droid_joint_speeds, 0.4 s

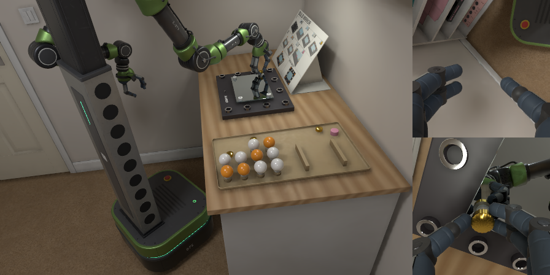R joints -5 21 74 -9 -56 -166, 662 -186 867, 0 0 -100, -99 11 0, 21, tips 0 -20 146, 12 18 147, -12 19 147. L joints -1 -51 132 0 -97 1, 164 220 842, 39 0 -92, -92 0 -39, 46, tips 0 32 145, 12 -31 147, -12 -30 147. Torso joints 692. Base. Camera -439 -1171 1594, 46 65 -61, 75 -65 -12

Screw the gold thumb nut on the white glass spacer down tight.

[-0.13, 0.12, -0.18, -0.82, -0.40, 1.43, 1.00, 0.000, 0.062, -0.033, 0.000, -0.046, -0.022, 0.000, -0.048, -0.023, 0.00, 0.00, 0.00, 0.00, 0.00, 0.00, 0.64, 0.000, 0.000, 0.000, 0.000, 0.000, 0.000, 0.000, 0.000, 0.000, 0.000, 0.000, 0.000, 0.000]
